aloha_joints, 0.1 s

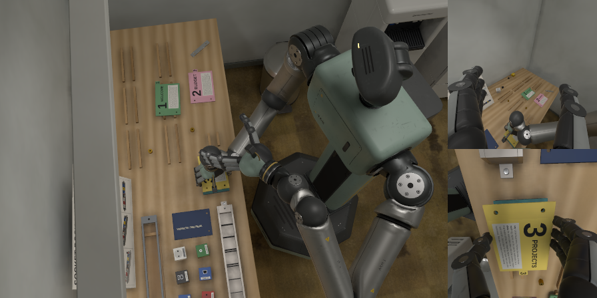R joints 5 9 -29 96 63 -103 -17, 440 -179 59, -1 1 -100, 96 -29 -1, 99, tips 0 -61 145, 23 56 146, 0 55 147, -23 55 147. L joints 73 36 -50 138 -50 -18 -160, 423 -107 622, 31 -92 -24, -94 -33 4, 126, tips 0 76 145, 23 -74 147, 0 -74 147, -23 -74 147. Torso joints 906. Base. Camera 626 278 1758, -15 -30 -94, -88 47 -1
[1.282, 0.632, -0.866, 2.402, -0.872, -0.311, -2.790, 1.00, 0.000, 0.076, 0.145, 0.023, -0.074, 0.147, 0.000, -0.074, 0.147, -0.023, -0.074, 0.147, 0.088, 0.160, -0.511, 1.673, 1.098, -1.789, -0.289, 0.79, 0.000, -0.061, 0.145, 0.023, 0.056, 0.146, 0.000, 0.055, 0.147, -0.023, 0.055, 0.147, 0.906, 0.000, 0.000, 0.000]

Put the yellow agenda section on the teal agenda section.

[1.282, 0.632, -0.865, 2.401, -0.871, -0.311, -2.791, 1.00, 0.000, 0.076, 0.145, 0.023, -0.074, 0.147, 0.000, -0.074, 0.147, -0.023, -0.074, 0.147, 0.086, 0.153, -0.506, 1.669, 1.098, -1.782, -0.294, 0.67, 0.000, -0.033, 0.146, 0.023, 0.039, 0.147, 0.000, 0.040, 0.147, -0.023, 0.042, 0.147, 0.906, 0.000, 0.000, 0.000]
